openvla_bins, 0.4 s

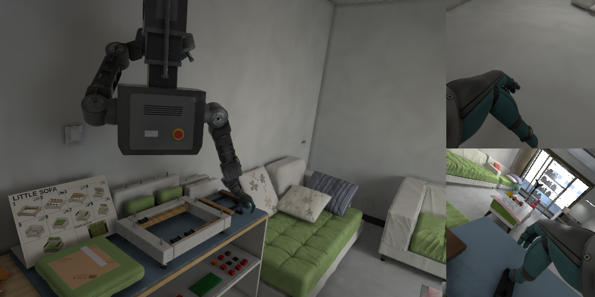R 150 391 1834, 9 98 15, 88 -1 -48, 56, tips 15 11 124, 23 82 125, 6 82 125, -10 40 66. L -274 -507 1674, -74 35 58, -41 45 -79, 96, tips 15 12 123, 21 -106 124, 4 -106 125, -13 -107 122. Base. Camera 864, 9 -96 -25

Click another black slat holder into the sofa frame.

112 115 135 140 124 149 147 128 128 128 128 128 128 128 128 128 128 128 128 128 128 128 128 128 128 255 128 128 128 128 128 128 128 128 128 128 128 128 128 128 128
